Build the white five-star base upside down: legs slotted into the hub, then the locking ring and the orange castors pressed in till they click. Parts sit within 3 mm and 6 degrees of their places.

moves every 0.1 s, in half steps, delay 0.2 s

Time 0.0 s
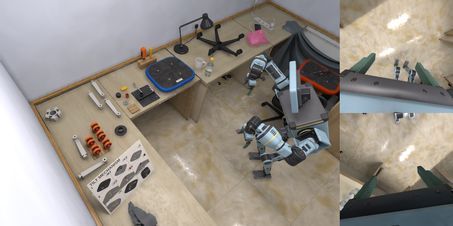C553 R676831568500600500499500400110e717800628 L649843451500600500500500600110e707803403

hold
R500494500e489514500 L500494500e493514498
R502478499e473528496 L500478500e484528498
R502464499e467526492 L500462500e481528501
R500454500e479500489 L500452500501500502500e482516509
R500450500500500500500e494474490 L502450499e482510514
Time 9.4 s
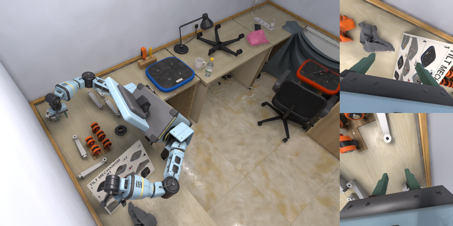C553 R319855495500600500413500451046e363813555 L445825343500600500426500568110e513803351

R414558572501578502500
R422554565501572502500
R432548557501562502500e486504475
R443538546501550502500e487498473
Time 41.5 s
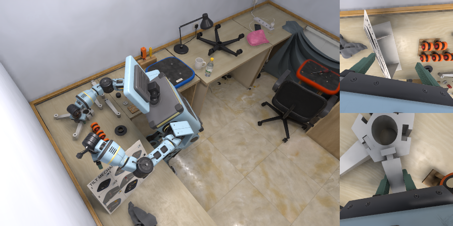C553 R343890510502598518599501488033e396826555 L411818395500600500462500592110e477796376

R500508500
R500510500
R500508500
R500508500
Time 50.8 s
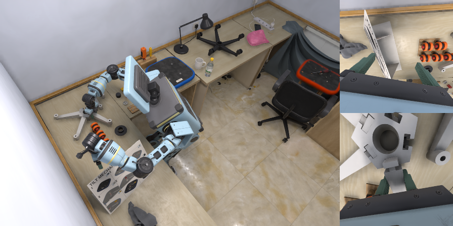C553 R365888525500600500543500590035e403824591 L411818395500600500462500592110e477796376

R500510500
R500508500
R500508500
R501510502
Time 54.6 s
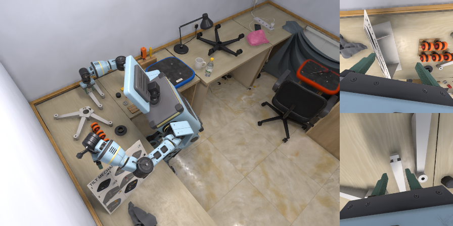C553 R347878582500600500577500564049e417819613 L411818395500600500462500592110e477796376

hold
R504516499
R506534498
R506552500499502498500
R504562500
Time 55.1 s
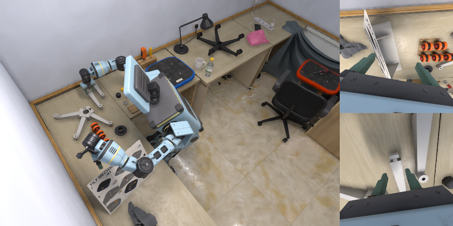C553 R348880582500600500577500564049e417820613 L411818395500600500462500592110e477796376

R502560499
R502548499
R500530500
R500516500
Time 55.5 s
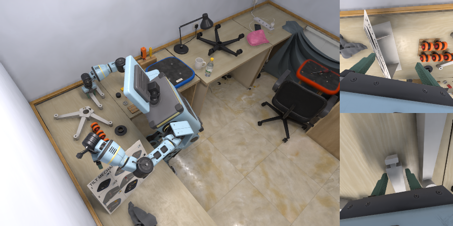C553 R349893582501600500577499564049e417823613 L411818395500600500462500592110e477796376

R500508500
hold
hold
R500500500500500500460
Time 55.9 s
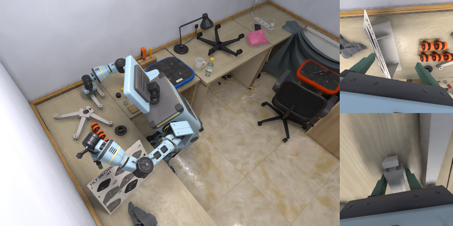C553 R349896582501600500577499564049e417825612 L411818395500600500462500592110e477796376

R500500500500500500460
R500500500500500500460
R500500500500500500490
R500500500500500500490
R500500500500500500490
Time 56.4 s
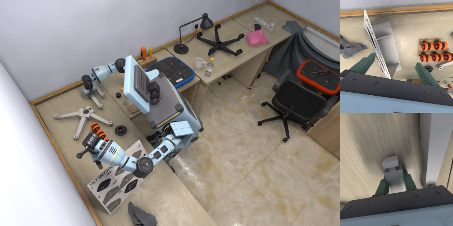C553 R349896582501600500577499564034e417825612 L411818395500600500462500592110e477796376

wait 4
R500484500
R500466500
R500444500
R503432497500494500500
R507436484500476500500
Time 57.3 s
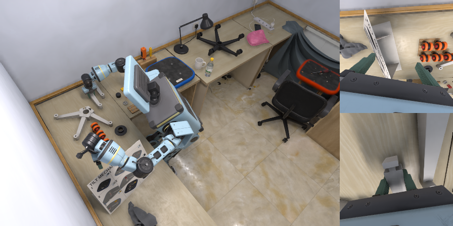C553 R349891582500600500577499564034e417824613 L411818395500600500462500592110e477796376

R512450470498454501500e501480502
R519470454498434501500
R521484444500420500500
R522494442500414500500
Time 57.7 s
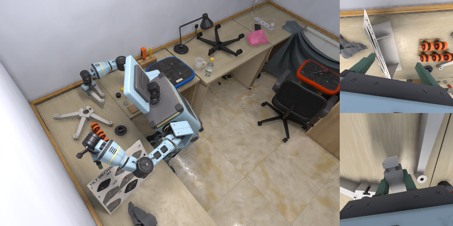C553 R351879577500600500559500581034e418820614 L411818395500600500462500592110e477796376

R524500441500412500500
R524500441500412500500
R522500442500414500500e488496485
R522500446499422498500e488494485
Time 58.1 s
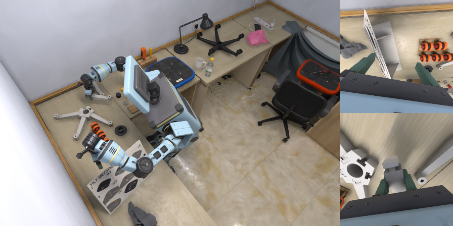C553 R356878564499600501496499600034e416820612 L411818395500600500462500592110e477796376

R520502452499428498500e487498484
R515504462500442500500
R513508472498456501500
R507512480499470498500
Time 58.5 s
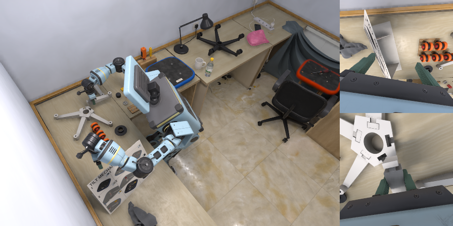C553 R360878553500600500442500581034e413819608 L411817395500600500462500592110e477796376

R505512490500484500500
R503508497500494500500
hold
hold
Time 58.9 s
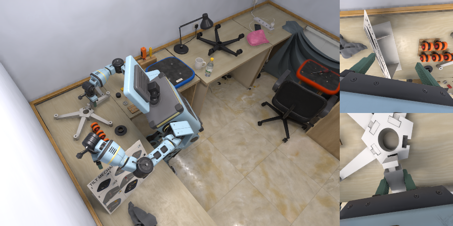C553 R361881549499600500427500568034e412820606 L411818395500600500462500592110e477796376

R500498500502500499500
hold
hold
hold
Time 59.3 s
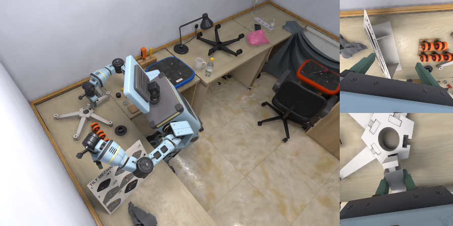C553 R361881549500600500427500568034e412820606 L411818395500600500462500592110e477796376

R498502501
R498506501
R498510501
R498508501
R500508500
R499508498
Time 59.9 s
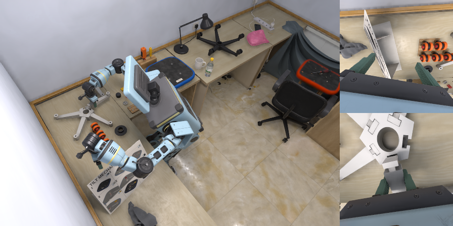C553 R361882549500600500427500568034e412821606 L411818395500600500462500592110e477796376

R499508498
R500508500
R501508502
R500508500
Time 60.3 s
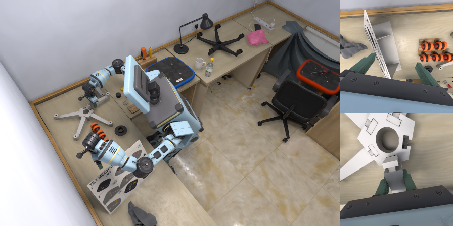C553 R361884549500600500427500568034e411822606 L411818395500600500462500592110e477796376

R500508500
R500508500
R500508500
R500508500
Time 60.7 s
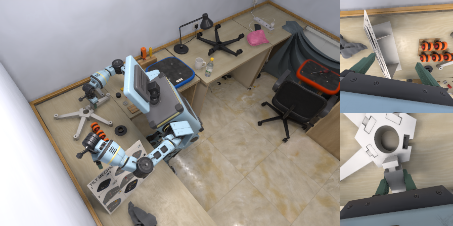C553 R361886549500600500427500568034e411822606 L411818395500600500462500592110e477796376

R500510500
R500510500
R500508500
R500508500
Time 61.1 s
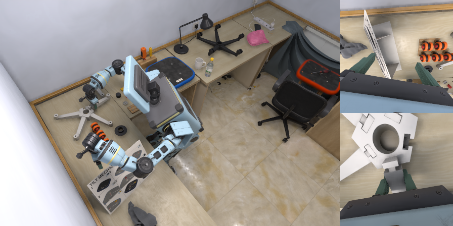C553 R361889549500600500427500568034e411823606 L411818395500600500462500592110e477796376

R500510500
R500508500
R500508500
R500508500
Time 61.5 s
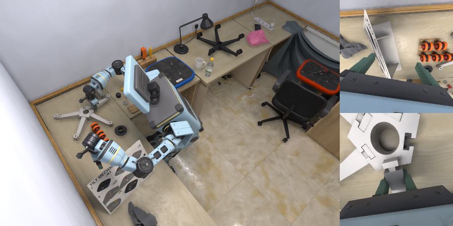C553 R361891549500600500427500568034e411824605 L411818395500600500462500592110e477796376

R500510500
R500510500
R500510500
R500508500
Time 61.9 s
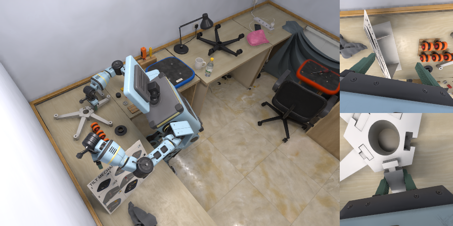C553 R361893549500600500427500568034e411825605 L411818395500600500462500592110e477796376

R500508500
R500508500
R500506500
R500504500500500500514
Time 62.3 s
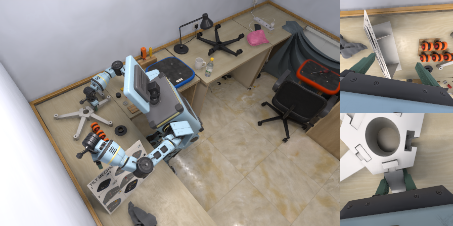C553 R361895549500600500427500568034e411826605 L411818395500600500462500592110e477796376

R500502500498500501500
hold
hold
hold
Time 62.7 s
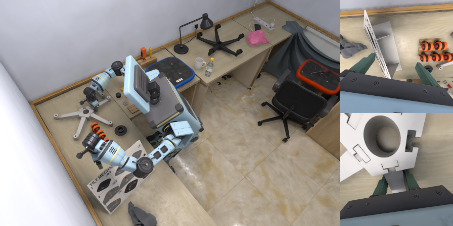C553 R361896549500600501427500568048e411826604 L411818395500600500462500592110e477796376

hold
R500484500
R501466502
R501446502500502500500
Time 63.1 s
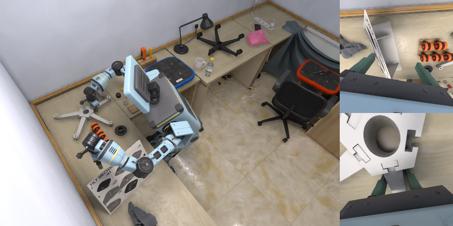C553 R361896549500600500427500568048e411826605 L411818395500600500462500592110e477796376

R499434509500508500500e507472512
R492438535501526502500
R487452565503550501500
R485472588503570501500
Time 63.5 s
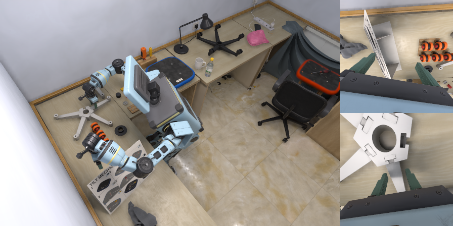C553 R360883551499600500431500572048e412822606 L411818395500600500462500592110e477796376

R482490602503582503500
R480498609502586506500
R479500611502588506500
R478500609502586506500
